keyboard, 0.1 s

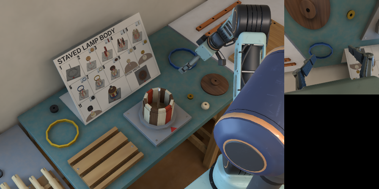R 220 1138 1082, -39 88 28, -60 -1 -80, 124. Base. Camera 2028, 1 78 62, 100 -1 0

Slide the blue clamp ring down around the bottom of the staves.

> d5 f14 w18 i1 e4 j1 z14
